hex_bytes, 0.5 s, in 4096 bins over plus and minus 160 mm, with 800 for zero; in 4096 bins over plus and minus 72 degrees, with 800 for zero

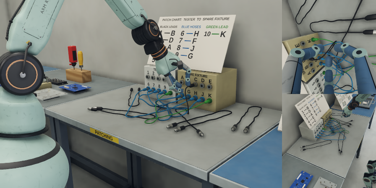R 144 272 1109, 52 82 22, -85 51 10, 27, tips 0 -21 147, 19 11 146, -19 10 147. Base. Camera 415, -1 26 97, 100 4 0

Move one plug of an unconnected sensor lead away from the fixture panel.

B968D384565FA3ABCDCFC800800800800800800800800800800800800
